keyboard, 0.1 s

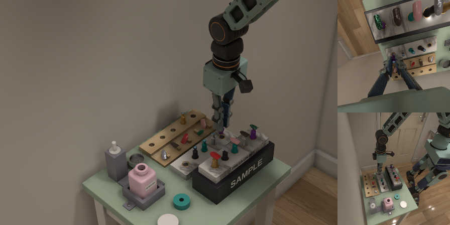R 98 919 1089, -3 100 3, -70 0 -71, 11. Base. Camera 990, -2 63 78, 100 4 0

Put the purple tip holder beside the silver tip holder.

> d1 x11
